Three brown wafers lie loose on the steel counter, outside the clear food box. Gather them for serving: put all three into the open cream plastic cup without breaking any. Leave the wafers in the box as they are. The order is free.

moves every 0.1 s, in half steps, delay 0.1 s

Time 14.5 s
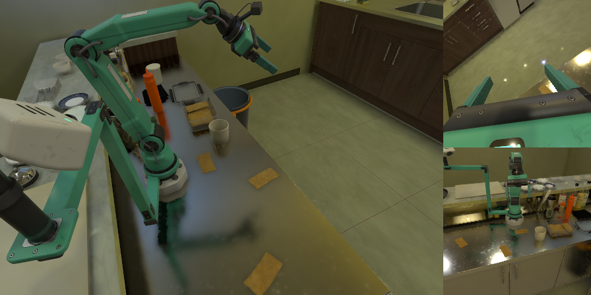C543 R531579427574566511502514401110

hold
R501506498506504502500
R500518496513512505500
R497542490529530509500
R495572485548550515500
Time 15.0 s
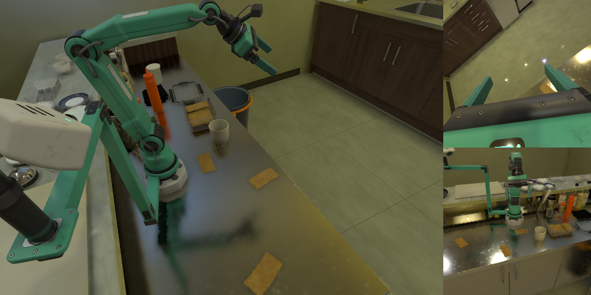C543 R531581426574567510498518402110

R493598480566568518500
R493618475574580521500
R492628471577588522500
R493634469577590522497
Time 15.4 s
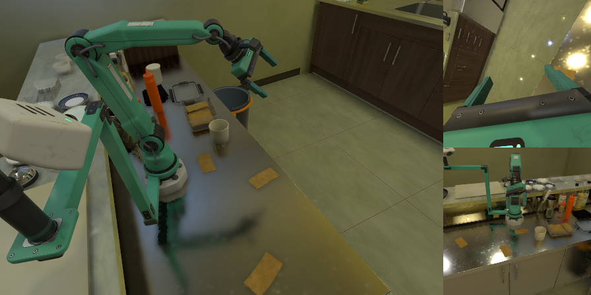C543 R531596423570571508460548421110

R491638468576592520500
R491642468572594518495
R491642468571594518500
R491642468569596517497
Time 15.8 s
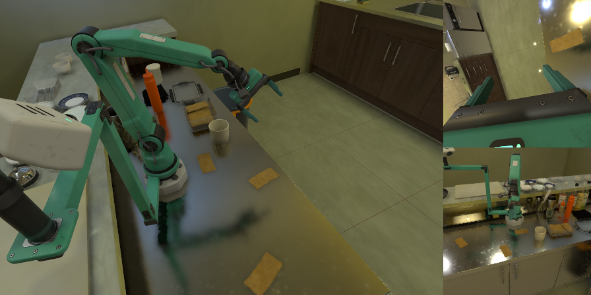C543 R529619418564577504426563477104

R491642468567596516500
R489644468565598515496
R489646468563598515500
R491646468561600514500
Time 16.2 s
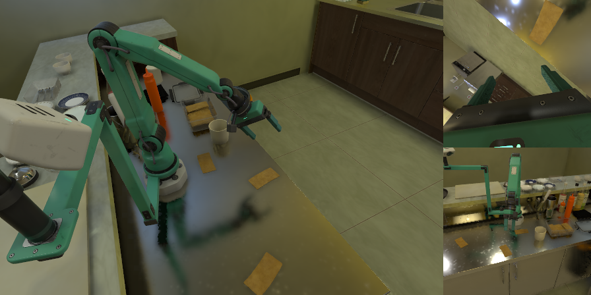C543 R528643413558581501426552542097

R491646468559600513500
R492646471558602512500
R494640472556600512500
R495634474552596510500
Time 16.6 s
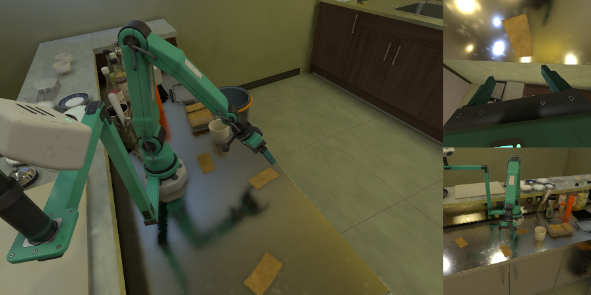C543 R527667408551586498461525589097

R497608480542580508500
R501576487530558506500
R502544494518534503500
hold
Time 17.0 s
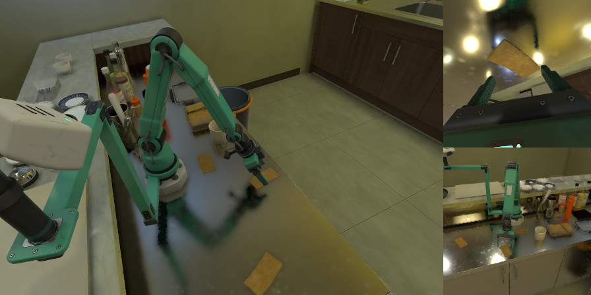C543 R527684405546589497502502600097

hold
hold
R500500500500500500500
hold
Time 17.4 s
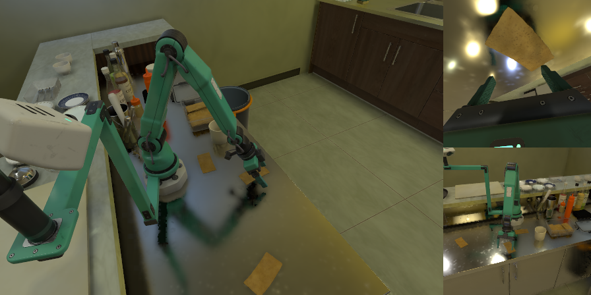C543 R527685405546589497506500600097

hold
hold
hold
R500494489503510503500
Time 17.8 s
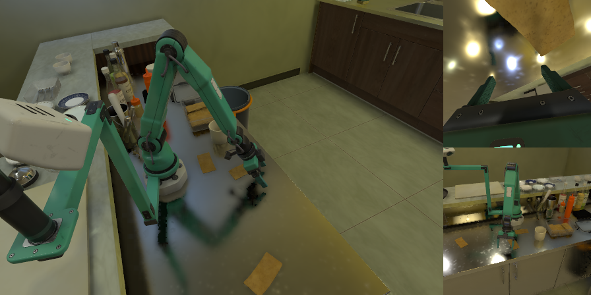C543 R527685405546589497506500600097

R498488473509524506500
R497480436520554510500
R493478398526584515495
R492480365534608518500
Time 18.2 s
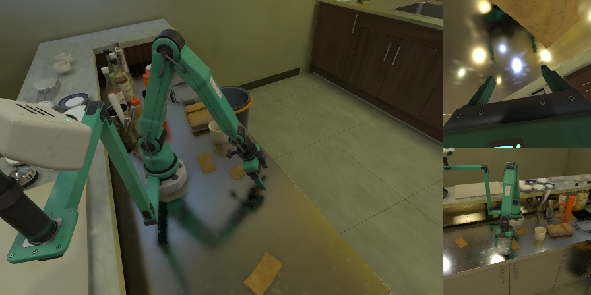C543 R527683399541591495524494597097

R490484347536622519488
R488490336535628516500
R488494331533630515493
R487498329530628516500
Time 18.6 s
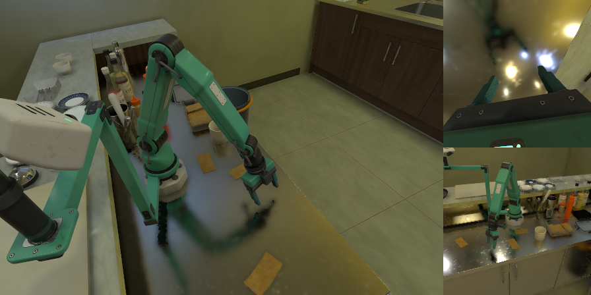C543 R526681376526596490580484558078

R487502329528626516495
R485506328526624515500
R486512331524622516500
R487520340520614514500
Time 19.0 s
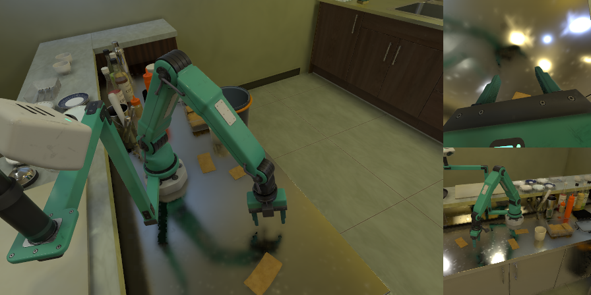C543 R524681348511599493599488489073

R488528357518600514500
R490530395511572511500
R496528436506544507500
R499520470503522503500
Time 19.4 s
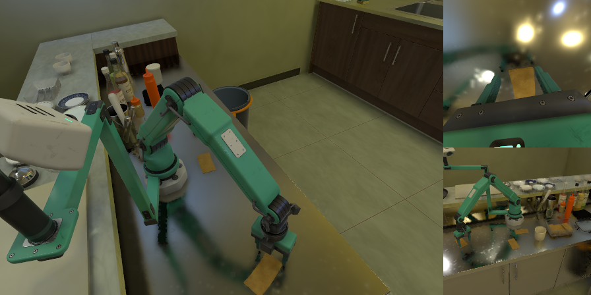C543 R523685327501600499580499440073

hold
R500504496
hold
hold
hold
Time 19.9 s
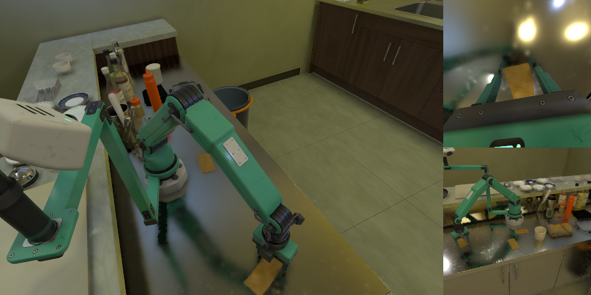C543 R523687324500600500576500435073

R500502500
R502508501
R502512501
R502514501
R500514500
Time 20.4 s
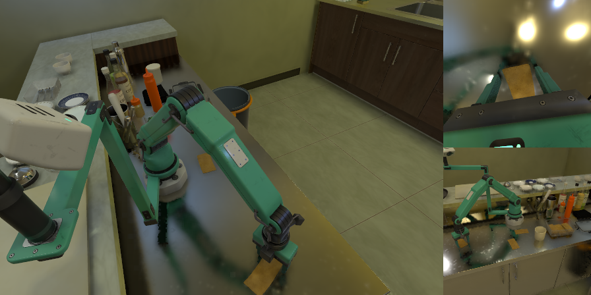C543 R523688324500600500576500435073

R500516500
R499516502
R500516500
R500500500
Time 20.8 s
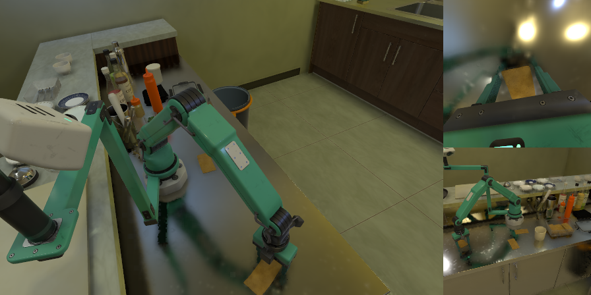C543 R523690324500600500576500435072

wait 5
R500500500500500500484
hold
hold
hold
hold
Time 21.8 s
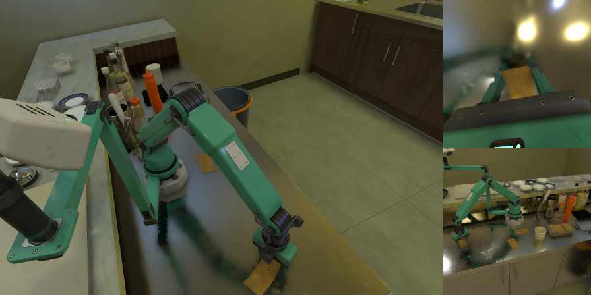C543 R523690324500600500576500435059

hold
R496496509500498500500
R490492524501494503496
R481478559506482507508
R470464596511470511500
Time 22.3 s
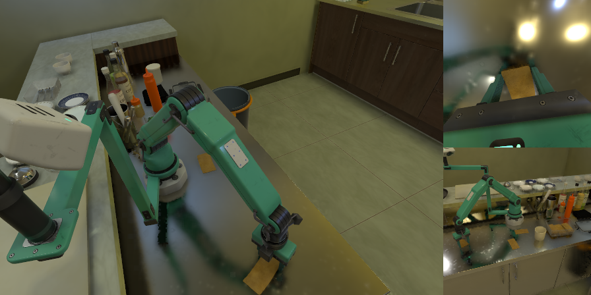C543 R522689326499600500577501436059

R460448626517456517500
R453440645522444522500
R450436652526436526500
R448434656528430526500
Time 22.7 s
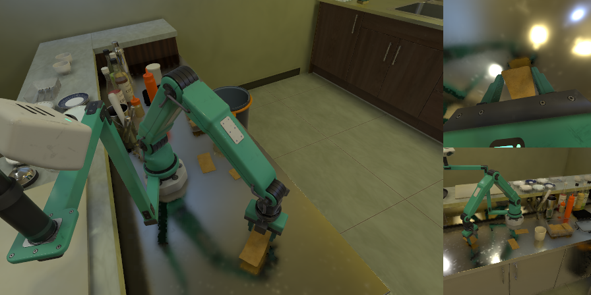C543 R516681346489599508590513458059

R447432653530426527500
R447432653532424528500
R447432649535420531500
R448434647537416532500
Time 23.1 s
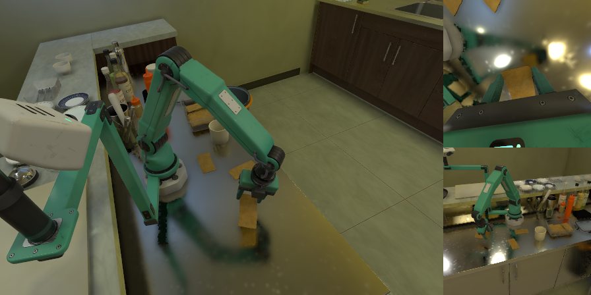C543 R508671372470594515595531501059

R448434645536412534500
R449436643536410534500
R450436641537410536500
R451438638536408538500
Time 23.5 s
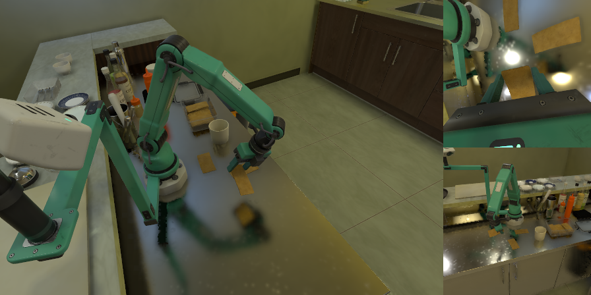C543 R499660397446584511575542551059

R453442634536408540500
R456444631533408541500
R457446629532408545500
R458448627528410548500
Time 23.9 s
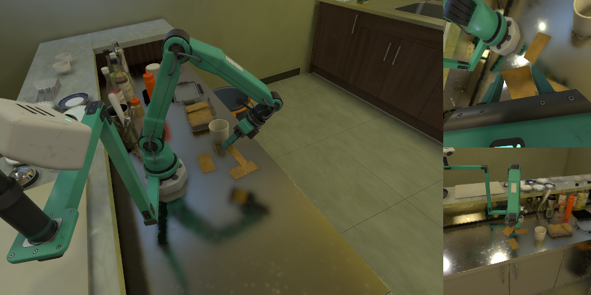C543 R491651419428569491528540587059

R458452626527412552500
R460456626524414553500
R459460628521416556500
R459466630517420559500
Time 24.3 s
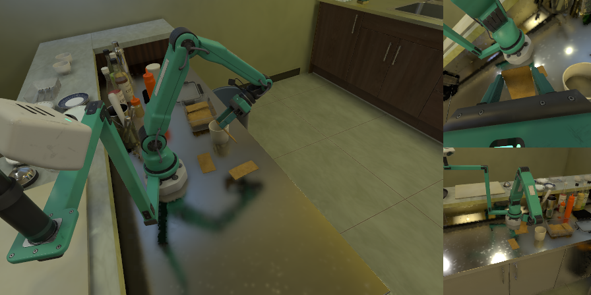C543 R484643440423551461472527592059

R459478624513428559500
R464494613508438555500
R474510580505458541500
R484520550503476525500
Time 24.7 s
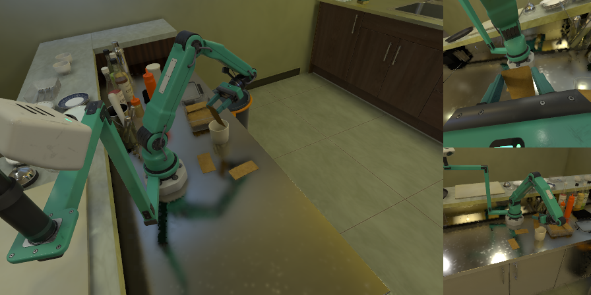C543 R477640460431531434432506573059

R496518522
R499510508500496504500
hold
hold
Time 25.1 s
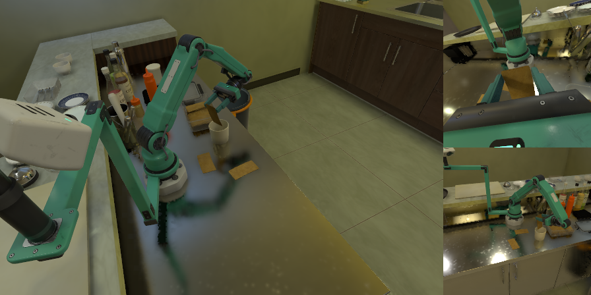C543 R476642464434526430427500568059

hold
R501510503
R501524503497500501500
R502544505496500505500
R504562506493500506500
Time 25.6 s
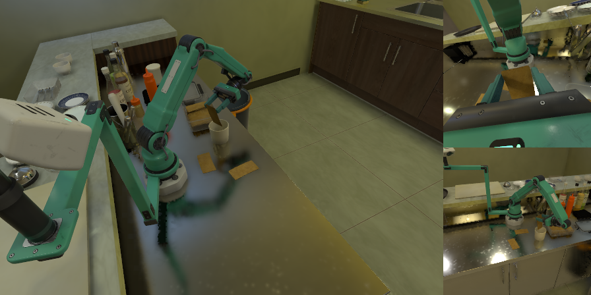C543 R476643464434526429427500568059

R504570506493500506500
R504574506494500504500
R505568504496500505500
R503560503496500505500
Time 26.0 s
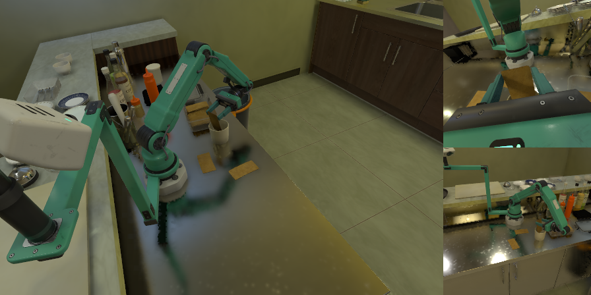C543 R477654465433521428427500568059

R503544503
R501530503497500503513
hold
R500508500
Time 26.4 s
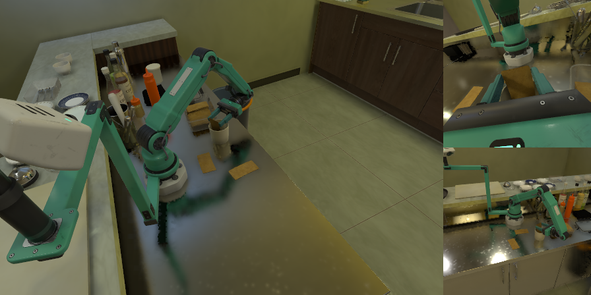C543 R477662466433518428427500568059

hold
hold
hold
R502488501505500498500
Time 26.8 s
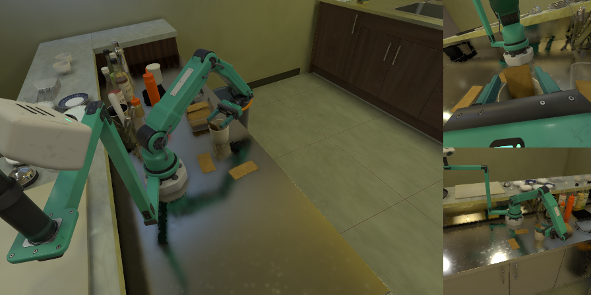C543 R477663466433517428427500568072

R506474500511500494500
R514450497524502488500
R522434489538504481500
R528434474549508474500
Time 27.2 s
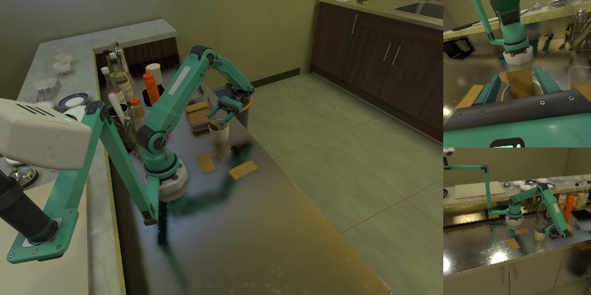C543 R479658465433525430427498569072

R532448457555512470500
R535474441555516466500
R535496428554518461500
R533520416551520458500
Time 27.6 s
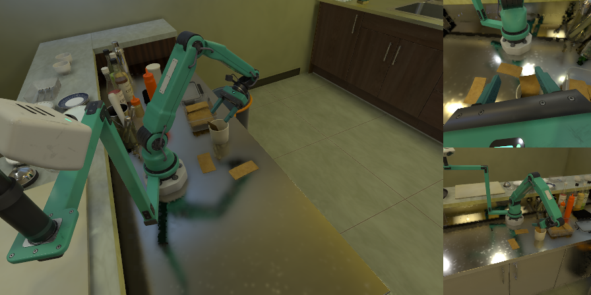C543 R484651458436556447431488571072

R532536409548522457500
R531552407542522454500
R530562404536524452500
R529574402531524450500
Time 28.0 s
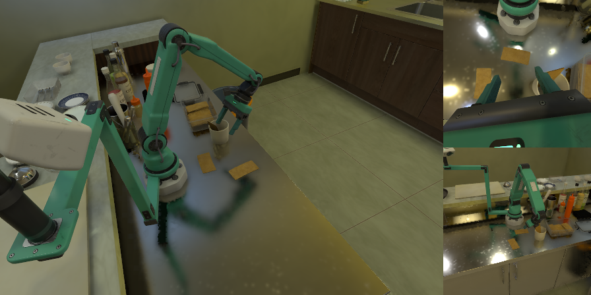C543 R490657443447581474437484576072

R527582401527526448500
R524590402522524446500
R523596404517524447500
R522600412512520449500
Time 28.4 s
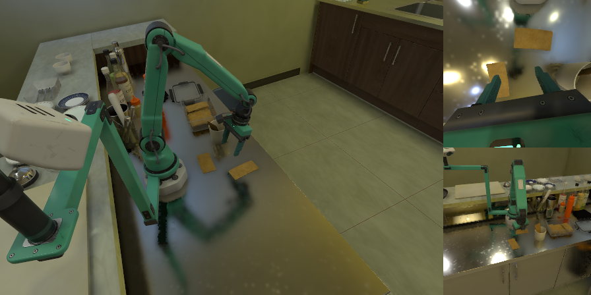C543 R495670426471595494444488582072

R517596425507516451500
R512578449504510463500
R507554471502506473500
R503530486
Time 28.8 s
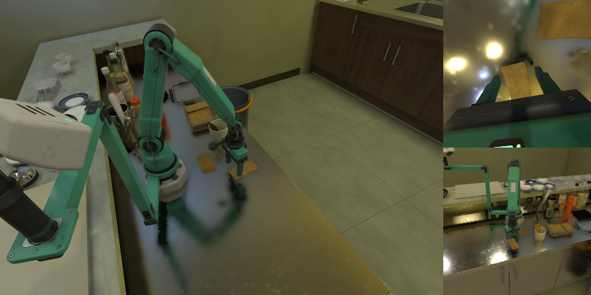C543 R497685414495600500450498587072

hold
hold
R500502500
R500502500500500500500
hold
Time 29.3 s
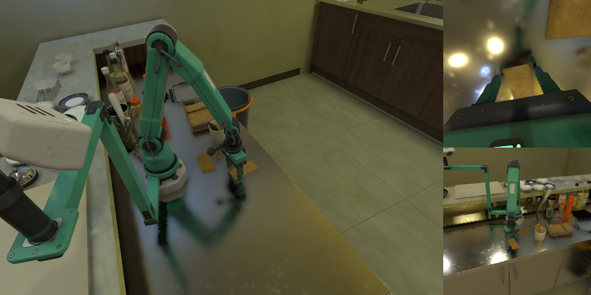C543 R498687413500600500451500587072

hold
R500506500
R500512500
R500516500
R500514500
R500510500
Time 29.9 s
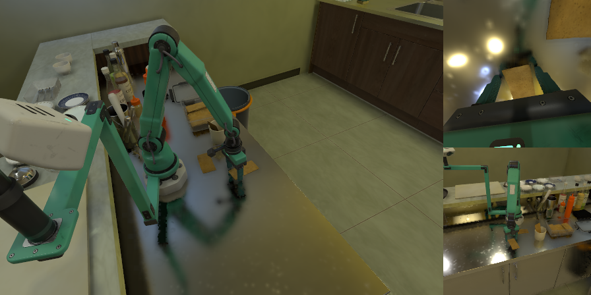C543 R498689413500600500451500587072

hold
hold
R500500500500500500485
hold
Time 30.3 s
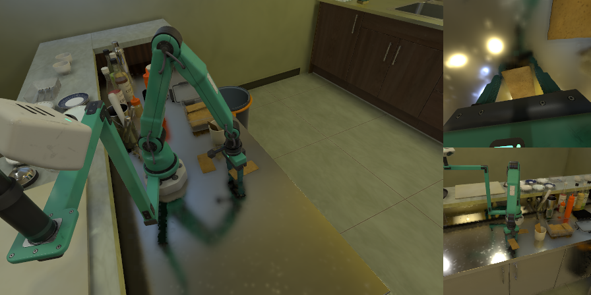C543 R498690413500600500451500587072

hold
R500500500500500500497
hold
R500500500500500500496
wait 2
R499494502500500504508
R498482506499502513500
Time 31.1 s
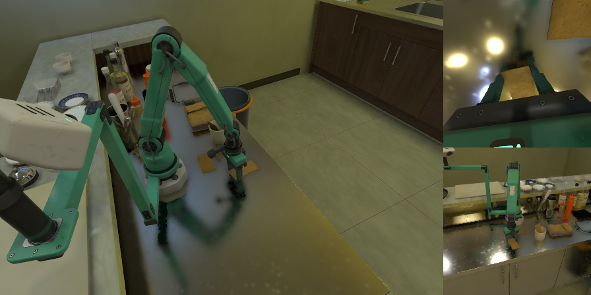C543 R498690413500600500451500587059

R496460516498504525500
R491436527498504538500
R484414541493502549500
R478398554489498554500
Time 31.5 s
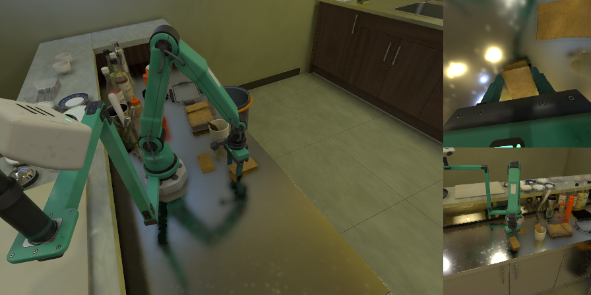C543 R497683416485599499453494588060

R472388564486492557500
R469386572482488555500
R467386577478484556500
R465386581475480552500
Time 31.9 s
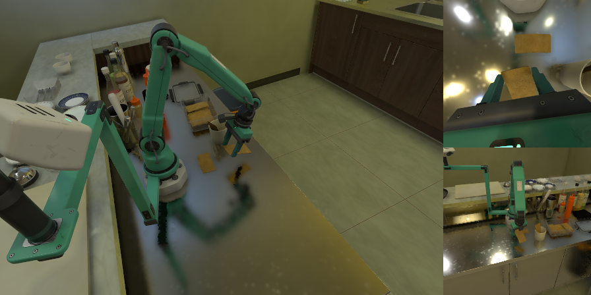C543 R492666427456589490452487587060

R464390585469478550500
R463394587466474547500
R462400590462472545500
R460408594459470542500
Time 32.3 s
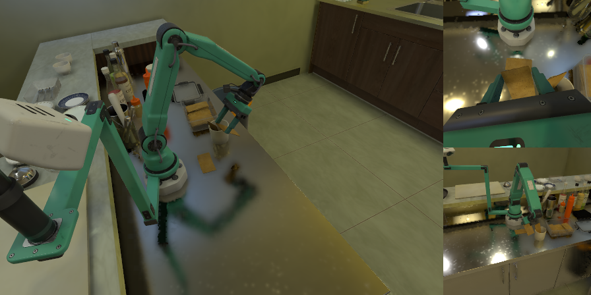C543 R486648441437571468445487582060

R459422596454470540500
R461442597451470536500
R466484585451474532500
R470524570455478525500
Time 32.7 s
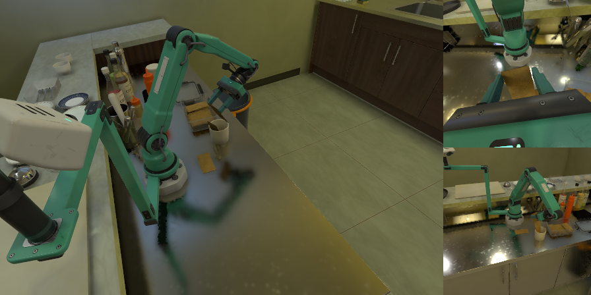C543 R480635457432545442433495574060

R480542544467486517500
R489540522481494510500
R497526507
R499514502497500501500
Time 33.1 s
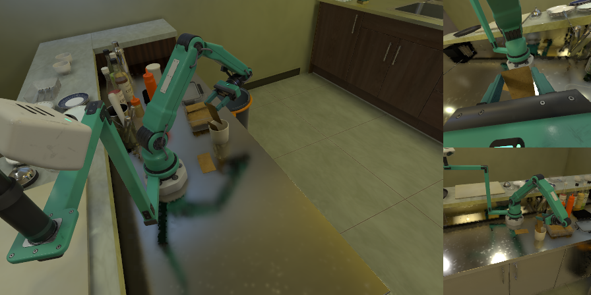C543 R476641464434527430427501569060

hold
hold
hold
R500510500
R502522501
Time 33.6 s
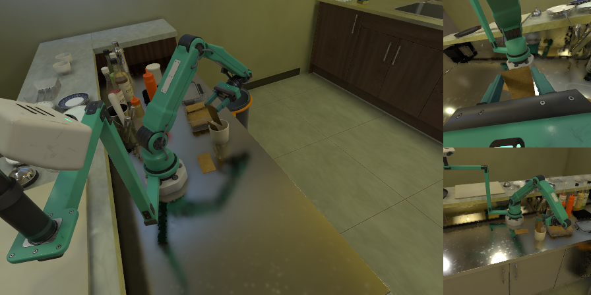C543 R476642464434526430427501569060

R504544501499500502500
R505562504497500503500
R505572504497500503500
R504574506497500503500
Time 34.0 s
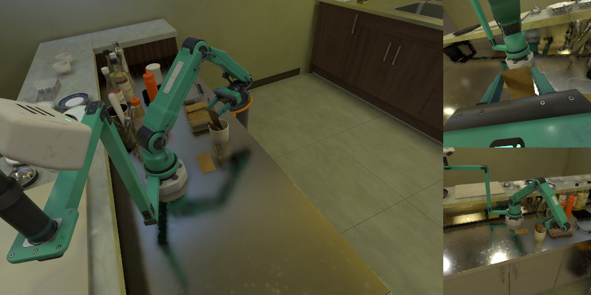C543 R477649465434525429427501569060

R504568506
R504560506499500502500
R503546503499500502500
R502532501499500502513
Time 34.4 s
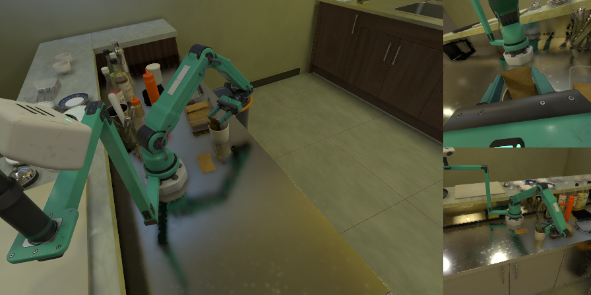C543 R478660465434523429427501569060

hold
hold
hold
hold
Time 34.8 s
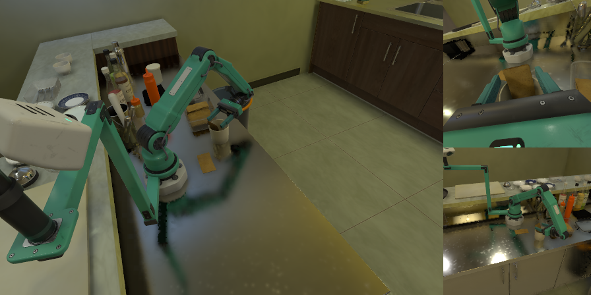C543 R478663465433522429427501569073

hold
R503488503
R506470502501502498500
R512436492505506493500
R511412472512512487479
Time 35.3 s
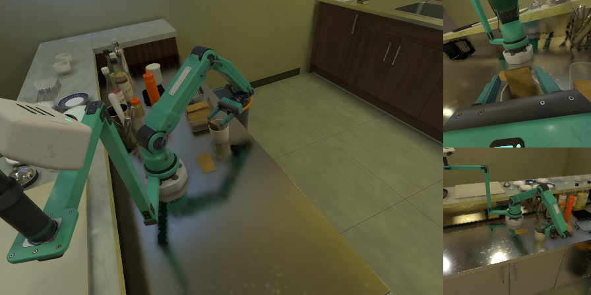C543 R478660466433523429427501569073

R500428435520520478500
R486468402526526472460
R473518379529532466500
R464552374528536462477
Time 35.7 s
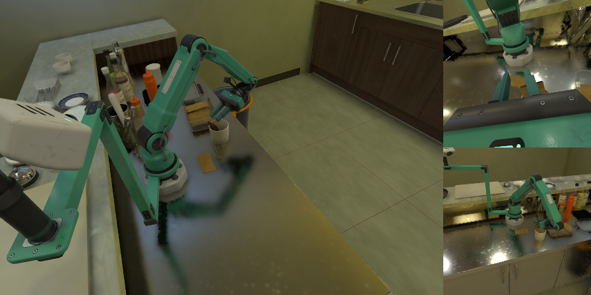C543 R478650455430539441436501577026

R461576377526540461500
R458590384523542460495
R458600390521544459500
R458608399518546455500
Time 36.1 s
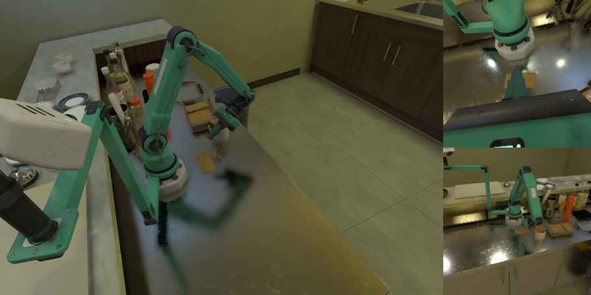C543 R472662434430561464455501589000

R463610416515542457500
R467608433513536458500
R476586458509524467500
R486558477505514476500
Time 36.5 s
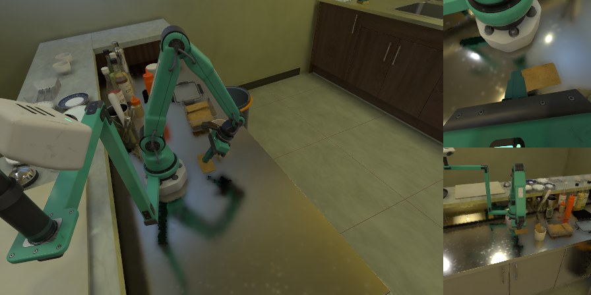C543 R467680420440579486477500597000

R493532491
hold
hold
hold
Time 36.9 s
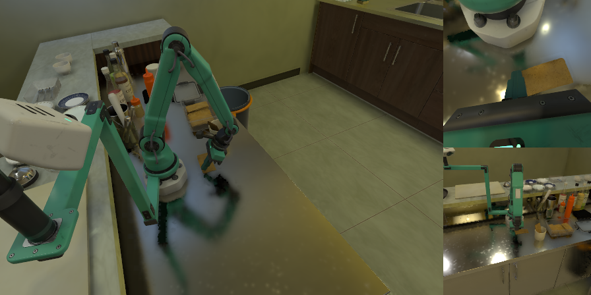C543 R465686418446584490481500598000

hold
R500506500
R500514500
R500516500
R500514500
R500510500
